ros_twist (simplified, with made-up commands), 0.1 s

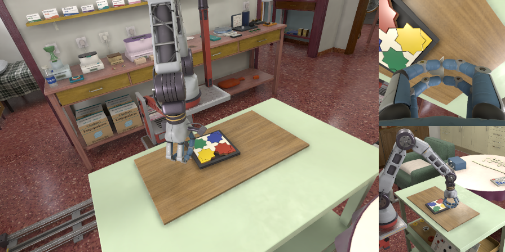R 729 -215 62, 0 -1 -100, 64 -77 1, 3, tips 18 -10 130, 18 9 130, -18 9 131, -18 -10 131. Base. Camera 1244 -395 557, -76 32 -57, 46 88 -12

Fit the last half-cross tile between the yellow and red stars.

twist: {linear: {x: 0.044, y: 0.145, z: -0.012}, angular: {x: -0.01, y: -0.05, z: 1.03}}
gripper: {position: 0.000}
thumb: {thumb_x: 0.000, thumb_y: 0.000, thumb_z: 0.000}
index: {index_x: 0.000, index_y: 0.000, index_z: 0.000}
middle: {middle_x: 0.000, middle_y: 0.000, middle_z: 0.000}
ring: {ring_x: 0.000, ring_y: 0.000, ring_z: 0.000}
cmd_vel: {linear: {x: 0.000, y: 0.000}, angular: {z: 0.00}}
